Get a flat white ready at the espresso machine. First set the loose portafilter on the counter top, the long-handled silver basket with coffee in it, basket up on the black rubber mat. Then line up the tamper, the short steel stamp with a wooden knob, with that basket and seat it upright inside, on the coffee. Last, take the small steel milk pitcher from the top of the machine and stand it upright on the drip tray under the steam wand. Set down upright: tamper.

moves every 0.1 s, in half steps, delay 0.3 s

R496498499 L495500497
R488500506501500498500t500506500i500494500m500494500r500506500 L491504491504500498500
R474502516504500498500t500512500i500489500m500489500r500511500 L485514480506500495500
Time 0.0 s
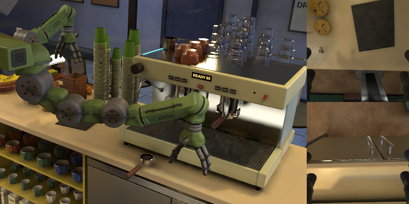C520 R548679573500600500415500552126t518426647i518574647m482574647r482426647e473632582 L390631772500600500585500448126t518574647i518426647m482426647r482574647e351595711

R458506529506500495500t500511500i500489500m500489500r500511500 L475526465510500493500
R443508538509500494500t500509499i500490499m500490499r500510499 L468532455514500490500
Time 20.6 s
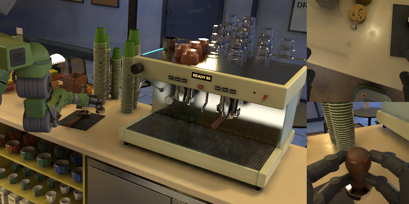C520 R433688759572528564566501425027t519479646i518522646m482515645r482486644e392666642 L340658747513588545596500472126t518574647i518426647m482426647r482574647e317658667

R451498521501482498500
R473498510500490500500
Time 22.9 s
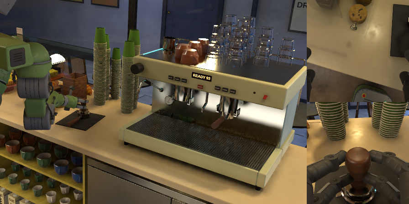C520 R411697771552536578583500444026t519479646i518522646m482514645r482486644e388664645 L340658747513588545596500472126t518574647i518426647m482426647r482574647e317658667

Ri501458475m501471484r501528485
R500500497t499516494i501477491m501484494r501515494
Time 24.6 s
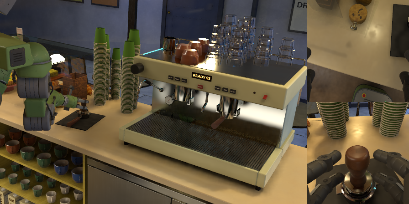C520 R410696769551537578584500445048t519467647i518532647m482532647r482468647e388665644 L340658747513588545596500472126t518574647i518426647m482426647r482574647e317658667

R561438477504504498500t500494500i500507500m500507500r500493500
R579434485503504500500t500488500i500513500m500513500r500488500
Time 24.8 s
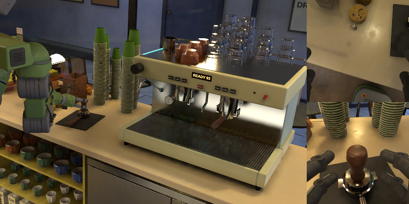C520 R408693765551537578584500445068t519458647i518542647m482542647r482459647e388665639 L340658747513588545596500472126t518574647i518426647m482426647r482574647e317658667

R583428490501504498500
R579420489502506497500r500494500
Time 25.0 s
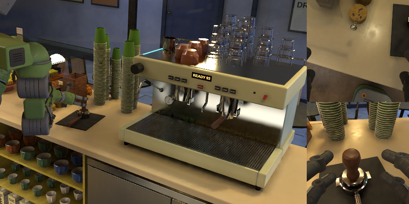C520 R410687761552536577583500444067t519458647i518541647m482541647r482458647e389665636 L340658746513588545596500472126t518574647i518426647m482426647r482574647e317658667

R572414488504506498500
R568412487504504498500
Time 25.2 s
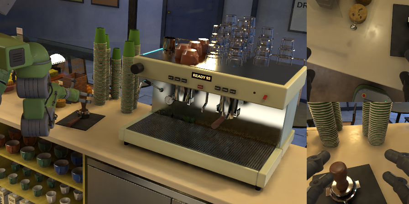C520 R418681759553535577582500443081t519451647i518548647m482548647r482452647e392664634 L340658747513588545596500472126t518574647i518426647m482426647r482574647e317658667

R567410489502504497500
R566410490501504498500
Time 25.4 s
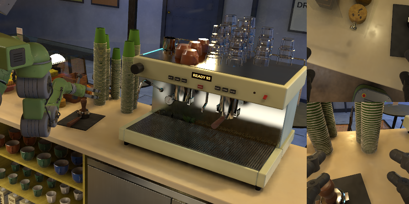C520 R427673759554534577582500442090t519447647i518553647m482553647r482447647e394662634 L340658747513588545596500472126t518574647i518426647m482426647r482574647e317658667

R563408491503506500500
R561406490504506498500
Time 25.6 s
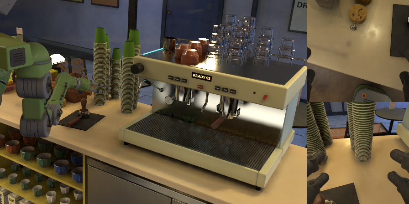C520 R434664758556533576581500441091t519447647i518554647m482554647r482446647e396659634 L340658747513588545596500472126t518574647i518426647m482426647r482574647e317658667

R561406490
R561406490501504498500
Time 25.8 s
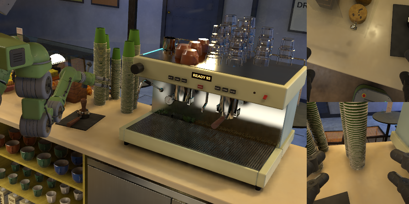C520 R441654757557532576580500440091t519447647i518554647m482554647r482446647e399655636 L340658747513588545596500472126t518574647i518426647m482426647r482574647e317658667

R561406490502504497500
R559406490504504498500
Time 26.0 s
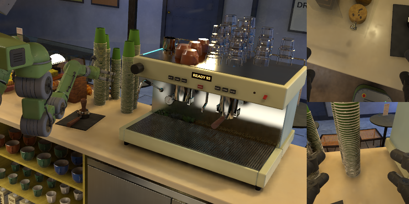C520 R447645756559531575579500438091t519447647i518554647m482554647r482446647e401652637 L340658747513588545596500472126t518574647i518426647m482426647r482574647e317659667

R561406490504504498500
R561408490503504500500
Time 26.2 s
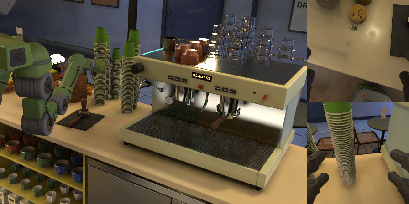C520 R454635756560530574578500437091t519447647i518554647m482554647r482446647e404647639 L340658747513588545596500472126t518574647i518426647m482426647r482574647e317659667

R564410489501504498500
R567412489502504497500
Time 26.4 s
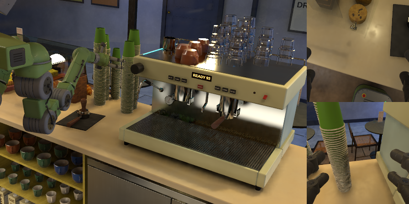C520 R460626755561529574577500436091t519447647i518554647m482554647r482446647e406643642 L340658747513588545596500472126t518574647i518426647m482426647r482574647e317659667

R572416488504506498500
R578424487504506498500
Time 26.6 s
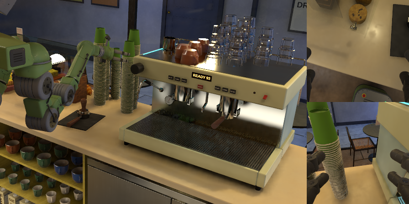C520 R467616754562528573576500435091t519447647i518554647m482554647r482446647e410637644 L340658747513588545596500472126t518574647i518426647m482426647r482574647e317659667

R584428486
R588436486504504498500
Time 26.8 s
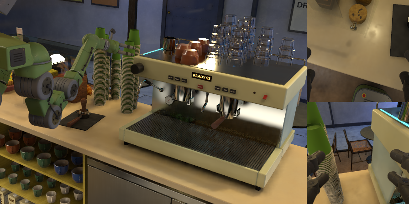C520 R474607753564527572575499434091t519447647i518554647m482554647r482446647e413632646 L340658747513588545596500472126t518574647i518426647m482426647r482574647e317659667

R594444485504504498500
R598454486502504497500
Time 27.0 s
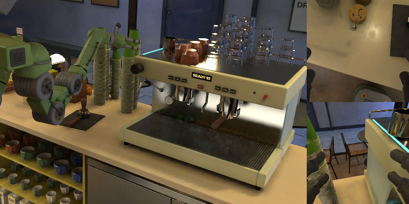C520 R482599753565526571574500432091t519447647i518554647m482554647r482446647e417626648 L340658747513588545596500472126t518574647i518426647m482426647r482574647e317659667

R595464487502504497500
R588476486504504498500
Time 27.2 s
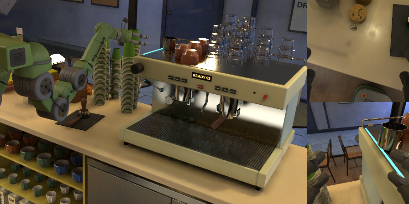C520 R491592751566525571573500431091t519447647i518554647m482554647r482446647e422620650 L340658747513588545596500472126t518574647i518426647m482426647r482574647e317659667

R571484489
R550490491e533492506
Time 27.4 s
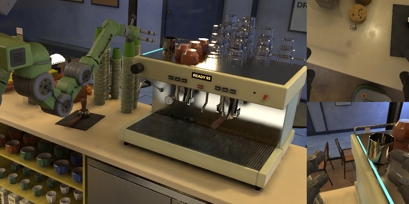C520 R499588751567524570572500431091t519447647i518554647m482554647r482446647e428615651 L340658747513588545596500472126t518574647i518426647m482426647r482574647e317659667

R527494492501500498500e521502508
R511498495
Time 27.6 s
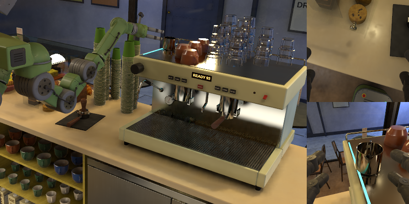C520 R511584749569523569571500429091t519447647i518554647m482554647r482446647e433611651 L340658747513588545596500472126t518574647i518426647m482426647r482574647e317659667

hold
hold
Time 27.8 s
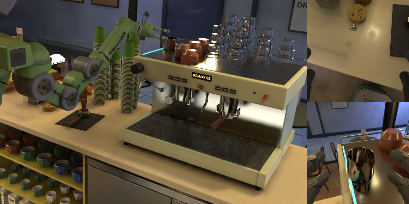C520 R517583749569523569571501429091t519447647i518554647m482554647r482446647e436610651 L340658747513588545596500472126t518574647i518426647m482426647r482574647e317659667

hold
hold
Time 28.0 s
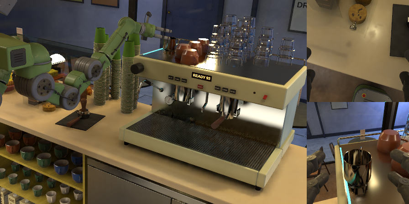C520 R519583748569522569570500429091t519447647i518554647m482554647r482446647e437610652 L340658747513588545596500472126t518574647i518426647m482426647r482574647e317659667

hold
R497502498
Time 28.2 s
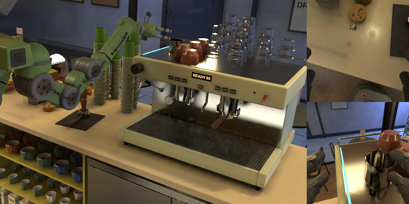C520 R519583748569522569570500429091t519447647i518554647m482554647r482446647e437610652 L340658747513588545596500472126t518574647i518426647m482426647r482574647e317659667

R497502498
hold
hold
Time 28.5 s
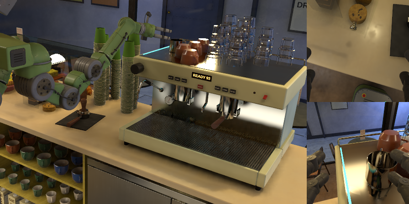C520 R519583748569522569570500429091t519447647i518554647m482554647r482446647e437610652 L340658747513588545596500472126t518574647i518426647m482426647r482574647e317659667

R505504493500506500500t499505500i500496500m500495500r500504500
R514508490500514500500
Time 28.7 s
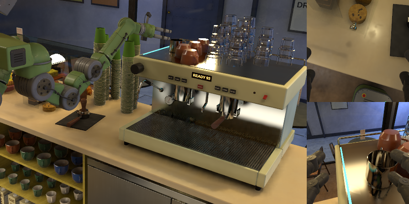C520 R519584749569522569570500429091t519447647i518554647m482554647r482446647e437611652 L340658747513588545596500472126t518574647i518426647m482426647r482574647e317659667

R524516487499522502500t500504500i500496500m500495500r500504500
R532520486499528502500t500499500i500499500m500498500
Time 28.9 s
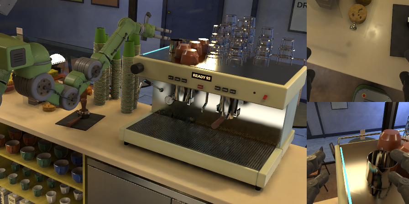C520 R519584749569522569570500429091t519447647i518554647m482554647r482446647e437611652 L340658747513588545596500472126t518574647i518426647m482426647r482574647e317659667

R535524488499526502500t500505500i500490500m500490500r500510500
R535522493499522502500t500501500i500498500m500499500r500502500
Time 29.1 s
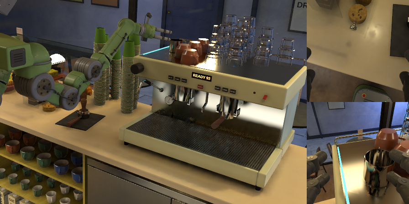C520 R520585748572522566567500426085t518450647i518551647m482550647r482449647e437611652 L340658746513588545596500472126t518574647i518426647m482426647r482574647e317659667

R533522499500516500500t500505500i500490500m500491500r500509500
R532522503500510500500t500498500i500503500m500504500r500497500
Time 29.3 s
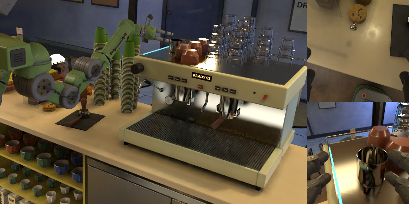C520 R524587746578523558560500420083t518451647i518550647m482549647r482450647e437610654 L340658746513588545596500472126t518574647i518426647m482426647r482574647e317659667

R531524508500506500500
R529522511t500500499i500497500m500497500r500503500
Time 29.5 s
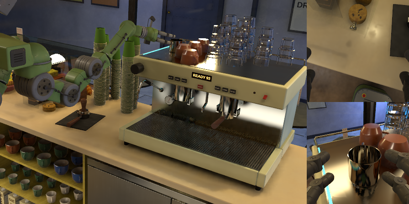C520 R528590746582524552553500415076t518454647i518545647m482544647r482455647e438609656 L340658747513588545596500472126t518574647i518426647m482426647r482574647e317659667

R525522510t500507500i500489500m500488500r500511500
R520516509t500513500
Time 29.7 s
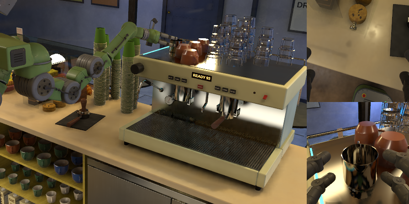C520 R532592747584524548550500413073t518454647i518543647m482543647r482457647e439608657 L340658747513588545596500472126t518574647i518426647m482426647r482574647e317659667

R510508503t500512501i500488500m500488500r500512500
R501504498t500512500i500501500m500502500r500499500
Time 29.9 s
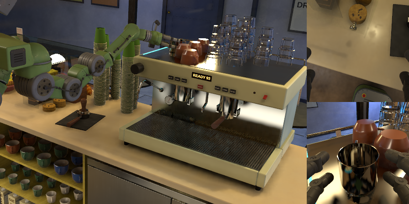C520 R534594748585524547549500413078t518452647i518546647m482546647r482454647e440606658 L340658747513588545596500472126t518574647i518426647m482426647r482574647e317659667

Rt500503500i500493499m500493499r500507499
Rt500509497i500482496m500482496r500517496
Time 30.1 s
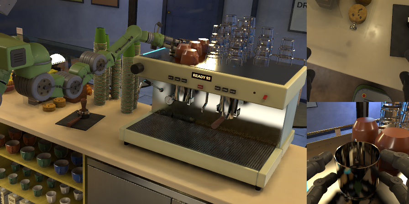C520 R537596749585524547549500413066t518457647i518539647m482539647r482460647e442604659 L340658747513588545596500472126t518574647i518426647m482426647r482574647e317659667

Rt500515496i500470493m500471493r500526494
Rt500517495i500471492m500471492r500527493
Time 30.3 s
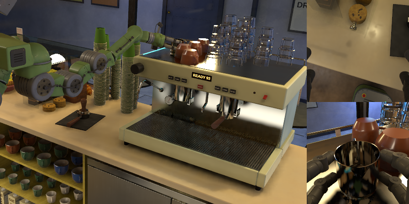C520 R538597750585524547549500413060t518463647i518539648m482538647r482461647e442604659 L340658746513588545596500472126t518574647i518426647m482426647r482574647e317659667

Rt500517496m500473493
Ri500473493
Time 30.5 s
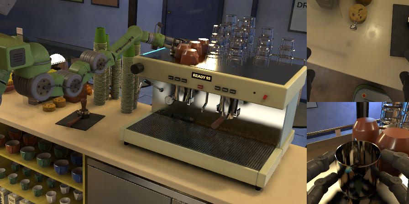C520 R538597750585524547549500413060t518463647i518539647m482538647r482462647e442604659 L340658746513588545596500472126t518574647i518426647m482426647r482574647e317659667

hold
hold
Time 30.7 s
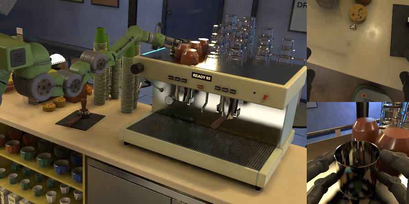C520 R538597749585524547549500413058t518463646i518537647m482536646r482462647e442604659 L340658746513588545596500472126t518574647i518426647m482426647r482574647e317659667

R490488493
R482470487
R470452474
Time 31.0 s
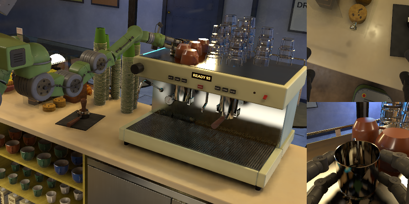C520 R538597749585524547549500413058t518463646i518537647m482536646r482462647e442604659 L340658746513588545596500472126t518574647i518426647m482426647r482574647e317659667

R458448456
R448462431500500500500
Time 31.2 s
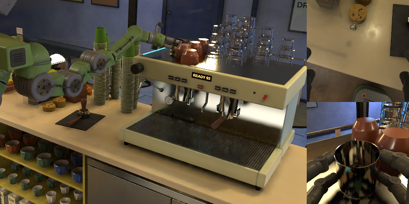C520 R538596749585524547549500413058t518463646i518537647m482535646r482462647e442604659 L340658747513588545596500472126t518574647i518426647m482426647r482574647e317659667

R443480411499500502500
R441494400
